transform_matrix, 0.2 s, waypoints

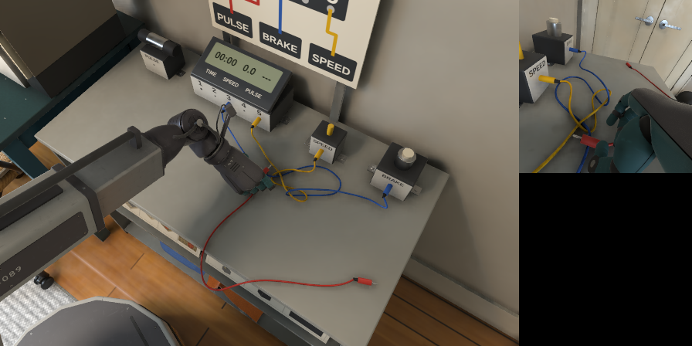R 720 48 23, 43 3 -90, 6 -100 0, 10, tips 17 27 104, 18 69 105, 6 36 87, -8 31 78, -19 32 70. Base. Camera 456 -329 827, 29 42 -86, 79 -61 -3
matrix: 0.902 0.060 0.427 0.720 0.053 -0.998 0.026 0.048 0.428 -0.001 -0.904 0.023; gripper: 0.010; thumb: 0.017 0.027 0.104; index: 0.018 0.069 0.105; middle: 0.006 0.036 0.087; ring: -0.008 0.031 0.078; little: -0.019 0.032 0.070
base: 0.000 0.000 0.000

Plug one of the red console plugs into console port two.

matrix: 0.898 0.092 0.430 0.729 0.080 -0.996 0.045 0.053 0.432 -0.006 -0.902 0.017; thumb: 0.017 0.028 0.104; index: 0.018 0.070 0.105; ring: -0.009 0.031 0.077; little: -0.018 0.032 0.070
